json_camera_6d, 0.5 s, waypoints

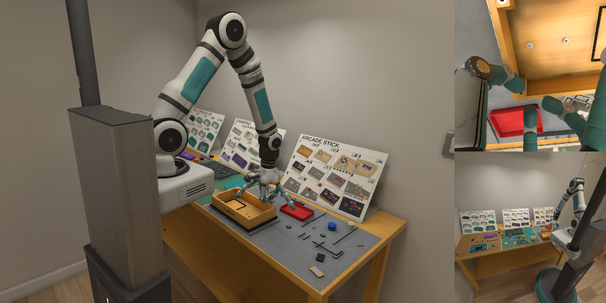R 155 197 1088, -1 95 32, 38 -29 88, 30, tips 0 -23 132, 113 -36 129, 14 18 132, -13 18 132, -113 -37 129. Base. Camera 1465, 1 -95 -31
{"arm": {"position": [0.155, 0.197, 1.088], "rotation": [-0.924, -0.134, 0.359, 0.383, -0.291, 0.877], "gripper": 0.030, "thumb": [0.000, -0.023, 0.132], "index": [0.113, -0.036, 0.129], "middle": [0.014, 0.018, 0.132], "ring": [-0.013, 0.018, 0.132], "little": [-0.113, -0.037, 0.129]}, "base": [0.000, 0.000, 0.000]}

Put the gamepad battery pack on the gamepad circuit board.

{"arm": {"position": [0.245, 0.264, 0.918], "rotation": [-0.622, -0.253, 0.741, 0.783, -0.191, 0.592], "gripper": 0.030, "thumb": [0.000, -0.023, 0.133], "index": [0.113, -0.036, 0.129], "middle": [0.013, 0.019, 0.132], "ring": [-0.013, 0.019, 0.133], "little": [-0.113, -0.037, 0.129]}, "base": [0.000, 0.000, 0.000]}
